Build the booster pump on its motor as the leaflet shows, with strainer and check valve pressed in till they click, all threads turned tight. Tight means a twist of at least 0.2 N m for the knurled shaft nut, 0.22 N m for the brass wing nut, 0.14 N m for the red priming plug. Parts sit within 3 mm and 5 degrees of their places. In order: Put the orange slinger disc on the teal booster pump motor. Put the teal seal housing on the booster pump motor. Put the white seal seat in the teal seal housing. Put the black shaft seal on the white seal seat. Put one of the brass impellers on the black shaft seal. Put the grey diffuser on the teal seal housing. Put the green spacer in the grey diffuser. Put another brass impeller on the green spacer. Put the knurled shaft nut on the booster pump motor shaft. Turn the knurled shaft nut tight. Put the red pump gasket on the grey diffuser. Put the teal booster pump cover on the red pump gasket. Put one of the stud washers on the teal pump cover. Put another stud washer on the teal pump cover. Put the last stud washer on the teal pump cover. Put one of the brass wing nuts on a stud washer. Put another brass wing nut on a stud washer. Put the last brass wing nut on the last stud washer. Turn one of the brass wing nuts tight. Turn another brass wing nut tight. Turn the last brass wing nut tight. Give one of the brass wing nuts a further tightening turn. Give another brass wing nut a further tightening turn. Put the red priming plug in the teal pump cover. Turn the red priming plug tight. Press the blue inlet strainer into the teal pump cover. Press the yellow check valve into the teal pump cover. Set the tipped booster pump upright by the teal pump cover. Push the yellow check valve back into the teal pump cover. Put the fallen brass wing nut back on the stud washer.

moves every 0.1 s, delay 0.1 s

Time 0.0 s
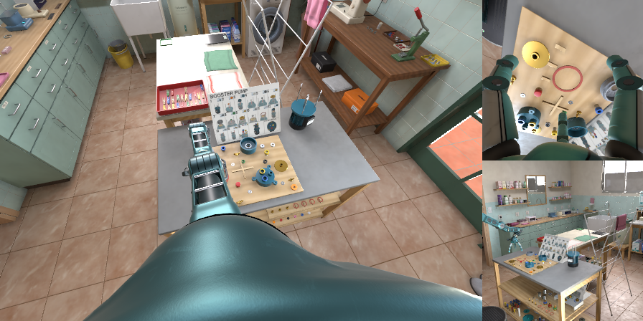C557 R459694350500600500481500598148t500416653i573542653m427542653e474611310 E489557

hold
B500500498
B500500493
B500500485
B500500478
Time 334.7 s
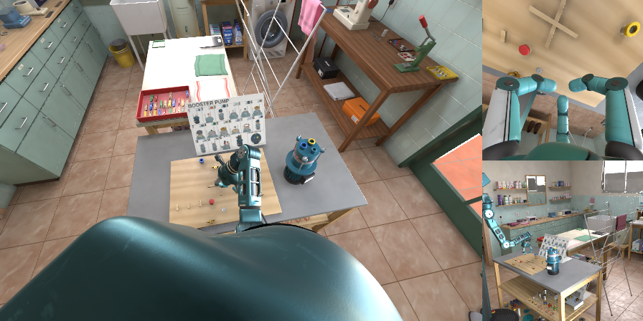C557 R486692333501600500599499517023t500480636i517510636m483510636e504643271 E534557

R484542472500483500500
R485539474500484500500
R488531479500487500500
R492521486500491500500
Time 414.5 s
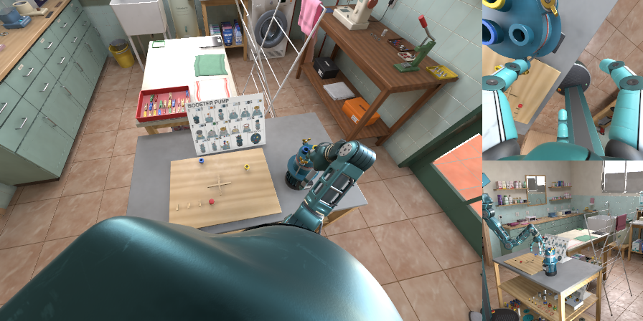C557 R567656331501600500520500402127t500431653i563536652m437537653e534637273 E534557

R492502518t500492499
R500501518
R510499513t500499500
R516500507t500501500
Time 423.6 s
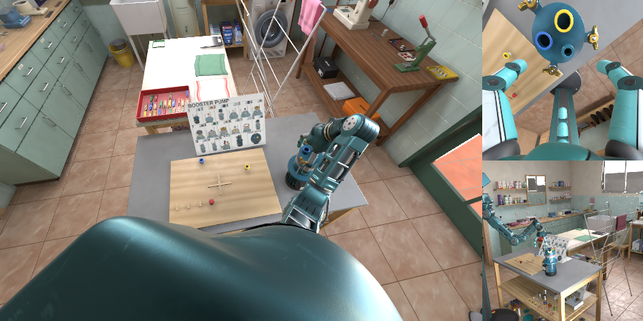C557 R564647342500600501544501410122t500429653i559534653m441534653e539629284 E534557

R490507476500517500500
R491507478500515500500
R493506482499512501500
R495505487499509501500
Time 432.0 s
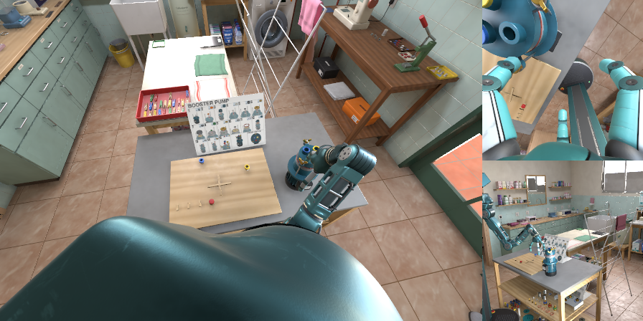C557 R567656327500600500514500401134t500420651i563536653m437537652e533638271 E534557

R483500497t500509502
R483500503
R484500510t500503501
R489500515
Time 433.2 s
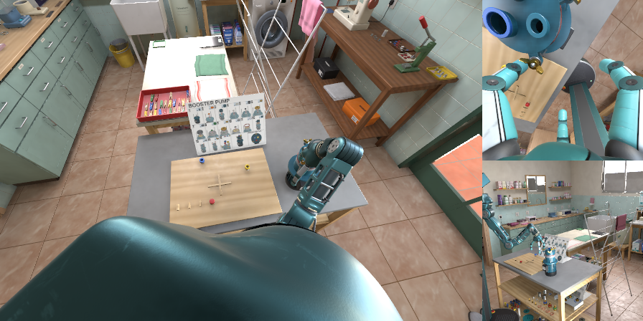C557 R562656334499600499515500401128t500429653i563536653m437537652e532637275 E534557

hold
hold
hold
Rt500501500
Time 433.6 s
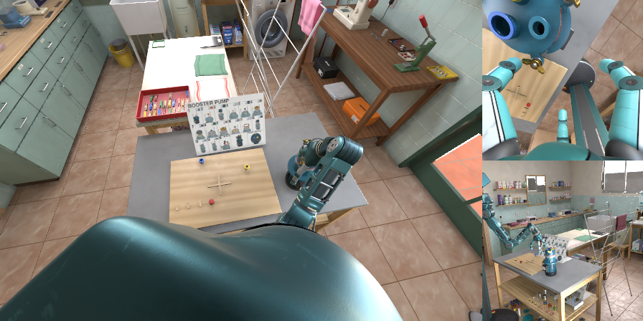C557 R561655334500600500514500401133t500422651i563536653m437537652e531637275 E534557

R500498499t500503501
R500492500t500505501
R501486500t500505502
R500485500t500503501
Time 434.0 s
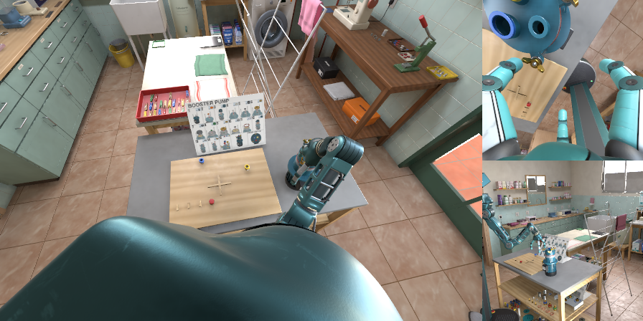C557 R561654334500600500514500401131t500424652i563536653m437537652e532637275 E534557

R500487500
hold
hold
hold
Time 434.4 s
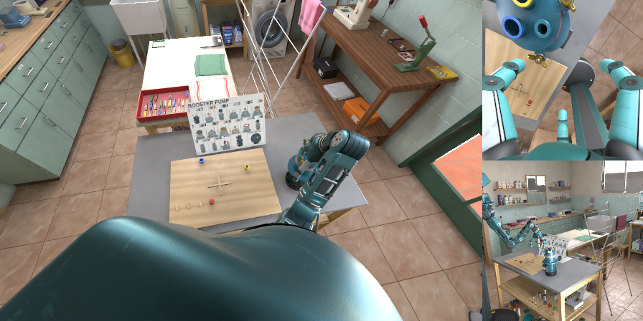C557 R561649334500600500514500401129t500427653i563536653m437537652e534635277 E534557

Rt500511500i489494500m512493500
Rt500530503i479488502m521488502
Rt500531502i479488502m521488502
Rt500529500i483490501m516490501
Rt500527497i484491500m515491500
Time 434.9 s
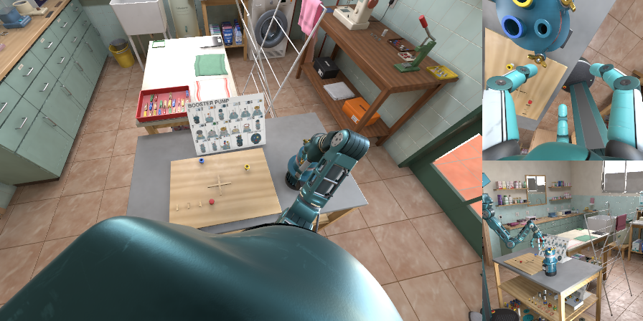C557 R561649334500600500514500401088t500451655i547527654m453527654e534635277 E534557

Rt500522497i484491499m515491500
Rt500514498i485492499m514492500
Ri486492498m514492499
Rt500501500i488493498m513493498
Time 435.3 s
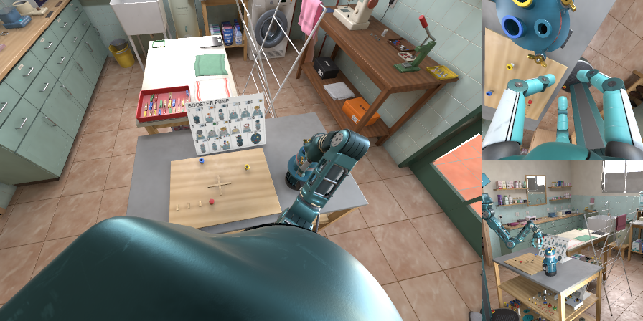C557 R561649334500600500514500401043t500479652i529517654m470517654e534635277 E534557

hold
hold
hold
R500499500
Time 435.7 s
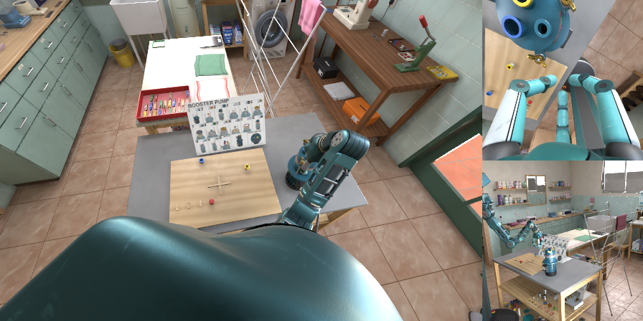C557 R561649334500600500514500401024t500480652i517510652m482510652e534635277 E534557

R500494500e499495500
R500486500e499487499
R500481500e499480499
R500481499e499480499
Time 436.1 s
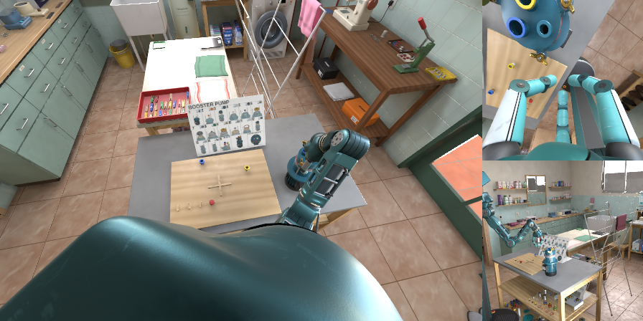C557 R561648334500600500514500401023t500480652i517510652m483510652e534636277 E534557

R500486499e499486499
R500493500
hold
hold
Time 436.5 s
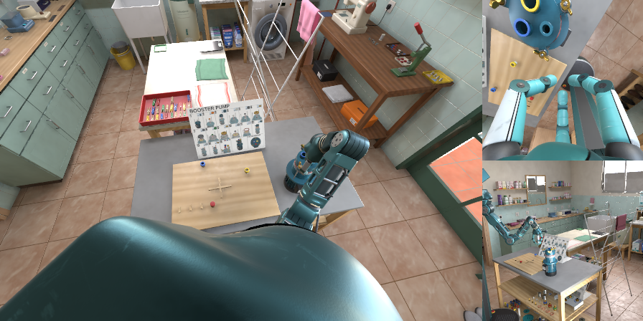C557 R561649334500600500514500401023t500480652i517510652m483510652e534635277 E534557

hold
hold
R509501505500496499500
R520503511500492499500
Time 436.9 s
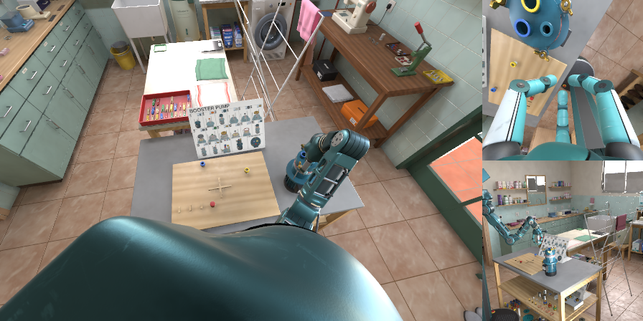C557 R561649334500600500514500401023t500480652i517510652m483510652e534635277 E534557

R532505517500488500500
R540506522500484501500
R544506524500482500500
R544506524501482500500
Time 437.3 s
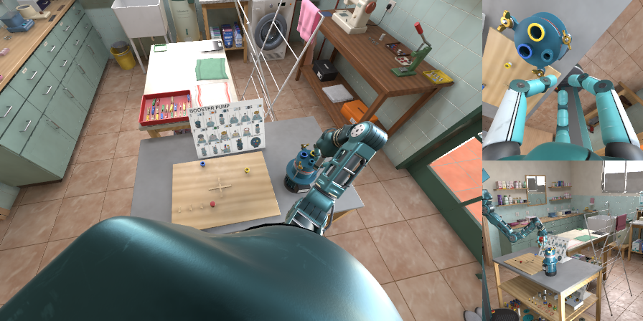C557 R575651342500600499534499406023t500480652i517510652m483510652e542628282 E534557

R540506522501483500500
R536506520501484499500
R530506516501486499500
R522505512501488499500
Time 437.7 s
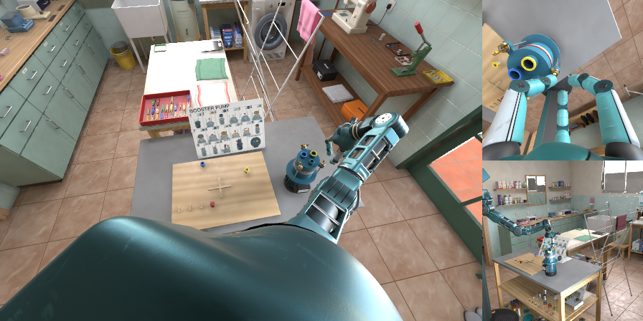C557 R590653350499600499553500415023t500480652i517510652m483510652e555612290 E534557

R517504510501489499500
R511503507502488499500
R497500503504486498500
R481499499506485496500
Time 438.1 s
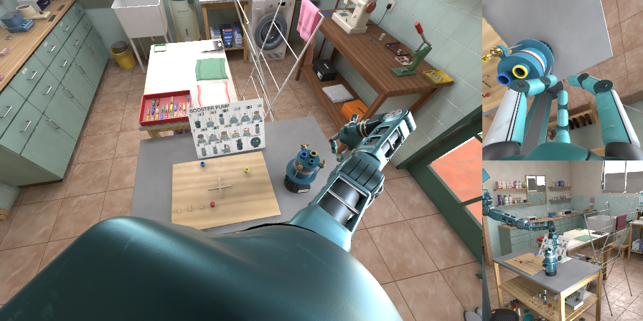C557 R598655355500600501569501428023t500480652i517510652m483510652e562596295 E534557

R468502496507485495500
R460505493507485495500
R455507492507485494500
R454508491507485494500
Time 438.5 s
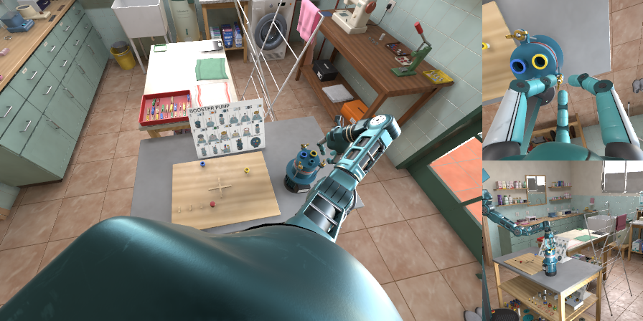C557 R585656353506599513584502445023t500480652i517510652m483510652e553613291 E534557

R454509491506485494500
R457508492505486494500
R466506494504489495500
R477505496503493496500
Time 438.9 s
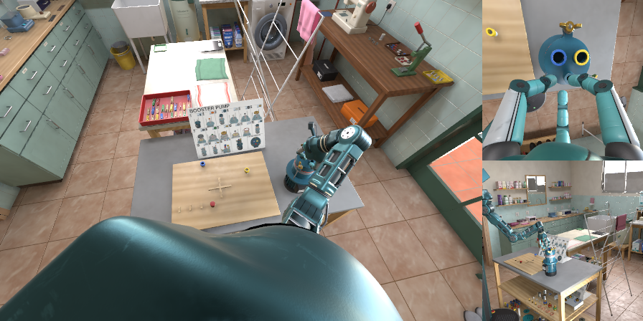C557 R566659350512596524593497464023t500480652i517510652m483510652e540629283 E534557

R489503498
R497501499500499500500
hold
hold
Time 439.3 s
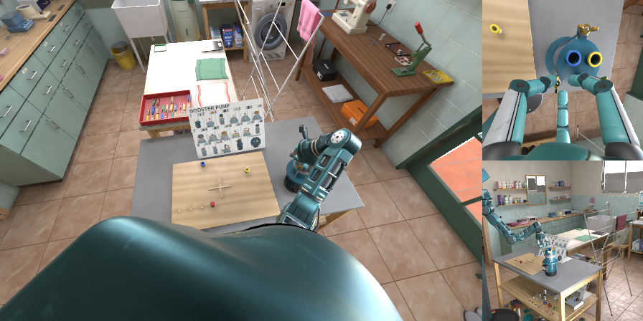C557 R562660349514595526595495468023t500480652i517510652m483510652e535633281 E534557

R500505500
R499509500
R499511499
R500509500
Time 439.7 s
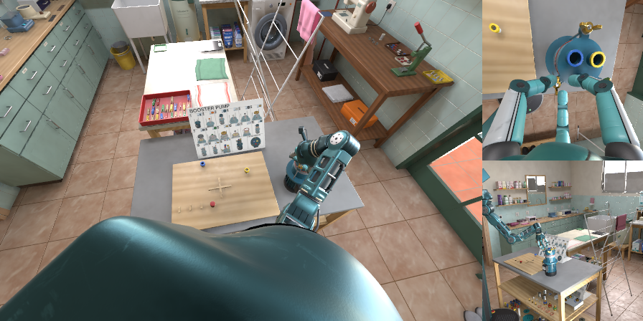C557 R562663349513596526595495468023t500480652i517510652m483510652e535633280 E534557

R501506500
hold
hold
hold
R500500499501508502500
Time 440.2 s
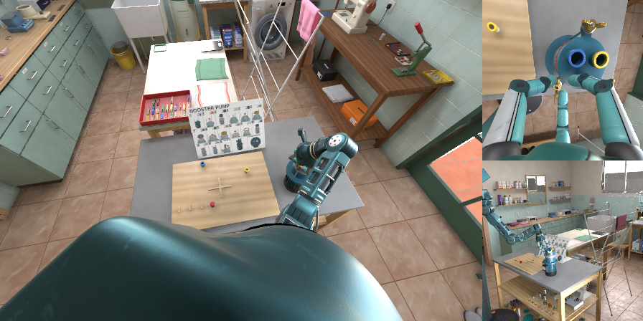C557 R562665349513596526595495468023t500480652i517510652m483510652e534634279 E534557

R500500499502515504500
R501500499503518505500
R501500498503519505500
R500500498503519505500t500502500
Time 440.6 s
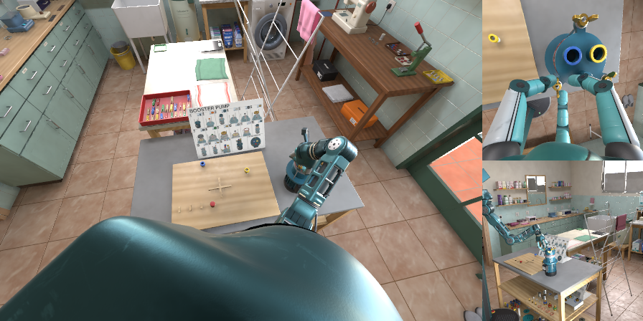C557 R562665349514596526588501452024t500479652i517510652m483510652e533635277 E534557

R500500499503519505500t500503500m500500501
R500500499503519505500t500505499
R500500499503519505500t500506498
R500501499503519505500t500507498
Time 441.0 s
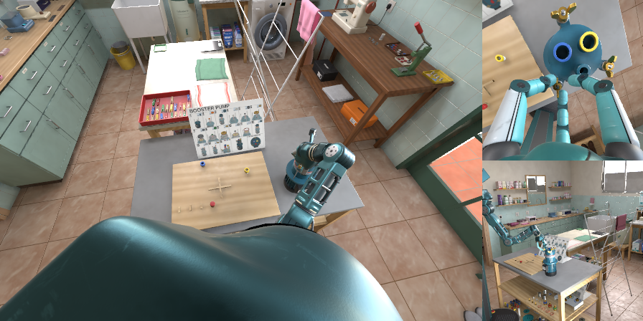C557 R562665348513596526571509430024t500479653i517510652m483510653e530638273 E534557

R500501499503519505500t500508497
R500501499503519505500
R500501499503519505500
R500501498503519505500
